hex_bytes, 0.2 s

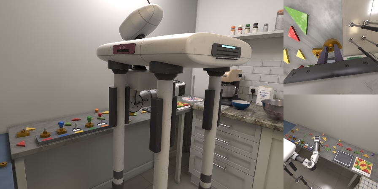R -76 366 1295, 0 100 1, 69 1 -73, 20. Base. Camera 1320, 0 19 98, 100 -2 0

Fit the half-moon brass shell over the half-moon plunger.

6737B9792803802625FFF800800800
